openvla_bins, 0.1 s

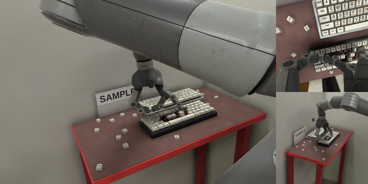R 51 73 822, 14 91 39, 97 -20 12, 9, tips 0 -20 158, 30 112 167, 0 13 160, -30 111 168. Camera 443, -8 -92 -38

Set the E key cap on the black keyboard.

136 128 129 127 114 122 0 128 128 128 128 128 128 128 128 128 128 128 128
